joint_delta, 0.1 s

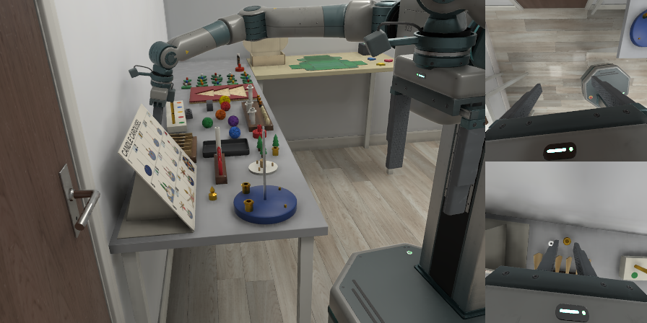R joints 90 42 -100 69 -95 69 -142, 783 -385 69, 22 -3 -97, -15 -99 0, 38. L joints 106 80 -85 125 105 -106 47, 415 441 260, 0 0 -100, 0 -100 0, 128. Torso joints 582. Base. Camera 766 892 541, -18 -89 -42, -97 22 -4

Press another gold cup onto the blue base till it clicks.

R482487500470491477488500 L500501500500500500500500 B500500500
